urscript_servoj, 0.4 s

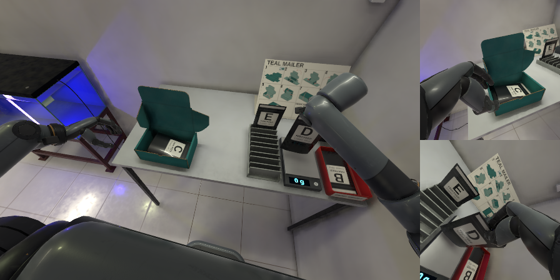R joints 33 48 -33 112 22 -90 34, 614 -256 1040, 2 -35 -94, 100 6 0, 0, tips 17 41 122, 24 54 124, 6 52 124, -13 51 121. L joints -50 60 38 124 104 -42 -4, 395 442 1003, 18 -49 -85, -98 -5 -18, 40, tips 17 -19 123, 26 -75 125, 6 -75 124, -15 -75 121. Torso joints 716. Base. Camera 122 18 1463, 59 14 -79, 23 -97 0
servoj([0.5841, 0.8332, -0.5693, 1.9465, 0.3898, -1.5766, 0.5875]) # right
rq_move(255) # right
set_thumb([0.017, 0.041, 0.122]) # right
set_index([0.024, 0.054, 0.124]) # right
set_middle([0.006, 0.052, 0.124]) # right
set_ring([-0.013, 0.051, 0.121]) # right
servoj([-0.8659, 1.0490, 0.6628, 2.1606, 1.8185, -0.7346, -0.0718]) # left
rq_move(149) # left
set_thumb([0.017, -0.019, 0.123]) # left
set_index([0.026, -0.075, 0.125]) # left
set_middle([0.006, -0.075, 0.124]) # left
set_ring([-0.015, -0.075, 0.121]) # left
set_torso([0.716])
set_base([0.000, 0.000, 0.0000])

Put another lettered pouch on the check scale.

servoj([0.4767, 0.8801, -0.5320, 1.9182, 0.3801, -1.4513, 0.5619]) # right
set_thumb([0.021, 0.070, 0.107]) # right
set_index([0.023, 0.035, 0.115]) # right
set_middle([0.006, 0.044, 0.120]) # right
set_ring([-0.013, 0.046, 0.119]) # right
servoj([-0.8653, 1.0481, 0.6615, 2.1586, 1.8192, -0.7347, -0.0745]) # left
rq_move(148) # left
set_thumb([0.017, -0.018, 0.123]) # left
set_index([0.026, -0.074, 0.125]) # left
set_base([0.000, 0.000, 0.0003])
